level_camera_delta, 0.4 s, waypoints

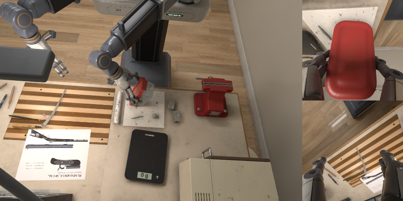R -382 672 477, 1 100 0, 83 -1 -56, 126, tips 0 -75 146, 12 74 147, -12 74 147. L 0 744 399, 59 80 -7, 13 -1 99, 92, tips 0 55 146, 12 -56 147, -12 -53 148. Camera 851, 7 90 43, 100 -7 0

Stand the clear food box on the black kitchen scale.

R500500499 L520470470481485512483t500489500i500511500m500507500
